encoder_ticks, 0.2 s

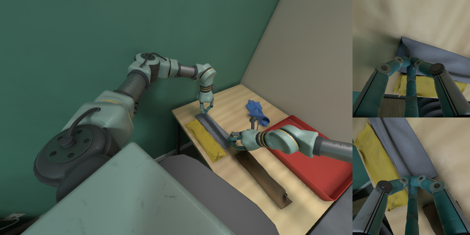R joints 96 22 -126 103 -103 26 -16, 493 21 53, 13 55 -83, 9 -84 -54, 0, tips 0 -7 148, 4 3 145, -6 7 148. L joints 87 38 -103 77 -104 80 -46, 582 232 54, 2 -18 -98, 50 -85 16, 1, tips 0 7 148, 8 -6 148, -8 -4 149. Torso joints 362. Base. Camera 86 50 591, 49 41 -77, 64 -77 0
3142,2298,618,3219,879,2338,1864,0,0,-7,148,4,3,145,-6,7,148,3035,2479,877,2921,861,2959,1526,1,0,7,148,8,-6,148,-8,-4,149,362,0,0,2048

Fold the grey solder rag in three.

3142,2299,616,3220,885,2336,1848,0,0,6,140,-7,-4,138,8,-4,138,3035,2481,875,2922,860,2958,1518,1,0,-8,141,-8,4,138,9,5,138,362,0,0,2048
